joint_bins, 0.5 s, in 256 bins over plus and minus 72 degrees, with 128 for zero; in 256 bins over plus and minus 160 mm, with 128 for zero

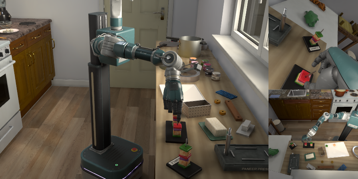R joints 109 41 -120 46 79 -68 72, 719 -473 965, 9 5 -99, 47 -88 0, 26, tips 15 19 124, 15 75 125, 6 44 74, -10 40 66, -22 40 59. Torso joints 587. Base. Camera 1141 -1425 1500, -51 77 -38, 83 56 1

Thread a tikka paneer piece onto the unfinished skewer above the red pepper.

150 138 123 171 124 116 144 80 128 128 128 128 128 128 128 128 128 128 128 128 128 128 128 127 128 128 128
